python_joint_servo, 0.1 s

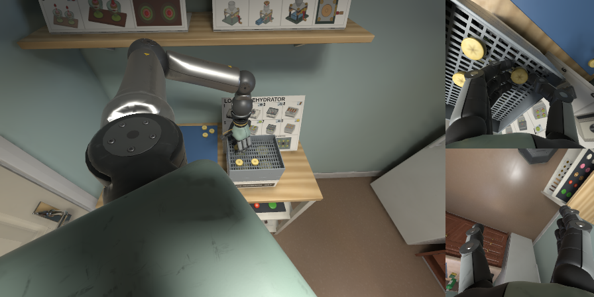R joints -36 139 49 109 -77 36 58, 489 -272 459, 0 0 -100, 0 100 0, 126, tips 0 -75 145, 23 74 147, 0 74 147, -23 74 147. L joints 86 78 -104 109 -73 -7 31, 415 445 166, 0 0 -100, 0 100 0, 30, tips 0 24 145, 23 -21 146, 0 -23 147, -23 -21 146. Torso joints 923. Base. Head 58 52. Camera 95 65 782, 33 52 -79, 85 -53 0
right.servo_j([-0.624, 2.422, 0.854, 1.911, -1.339, 0.620, 1.012])
right.gripper.move(0.126)
right.move_thumb(0.000, -0.075, 0.145)
right.move_index(0.023, 0.074, 0.147)
right.move_middle(0.000, 0.074, 0.147)
right.move_ring(-0.023, 0.074, 0.147)
left.servo_j([1.499, 1.358, -1.820, 1.902, -1.268, -0.121, 0.532])
left.gripper.move(0.030)
left.move_thumb(0.000, 0.024, 0.145)
left.move_index(0.023, -0.021, 0.146)
left.move_middle(0.000, -0.023, 0.147)
left.move_ring(-0.023, -0.021, 0.146)
torso.move(0.923)
base.move(0.000, 0.000, 0.000)
head.move(1.008, 0.910)

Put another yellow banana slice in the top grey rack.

left.gripper.move(0.037)
left.move_thumb(0.000, 0.028, 0.145)
left.move_index(0.023, -0.024, 0.146)
left.move_middle(0.000, -0.027, 0.147)
left.move_ring(-0.023, -0.024, 0.146)
